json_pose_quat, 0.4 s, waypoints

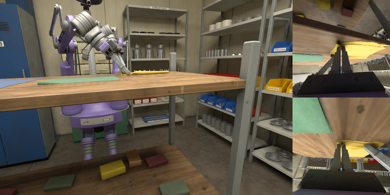R 514 154 1166, 8 64 -76, -99 13 0, 4. L 427 156 1166, 57 25 -78, -41 91 -1, 3. Camera 1154 38 1203, -93 29 -23, 30 95 -2
{"right": {"position": [0.514, 0.154, 1.166], "rotation": [0.258, -0.619, 0.705, 0.228], "gripper": 0.004}, "left": {"position": [0.427, 0.156, 1.166], "rotation": [0.323, -0.201, 0.922, 0.067], "gripper": 0.003}}

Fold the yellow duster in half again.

{"right": {"position": [0.510, 0.157, 1.163], "rotation": [0.256, -0.620, 0.706, 0.226], "gripper": 0.006}, "left": {"position": [0.424, 0.163, 1.163], "rotation": [0.318, -0.202, 0.924, 0.067], "gripper": 0.006}}
